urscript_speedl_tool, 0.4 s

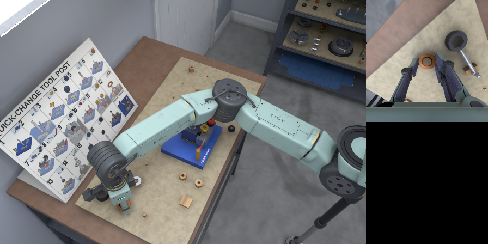R -162 869 354, 0 100 0, -44 0 90, 39. Base. Camera 906, 1 80 60, 100 -1 0

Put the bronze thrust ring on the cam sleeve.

speedl(in_tool([-0.001, 0.002, -0.042, 0.00, 0.00, 0.00]), a=5)
rq_move(193)
set_base([0.000, 0.000, 0.000])
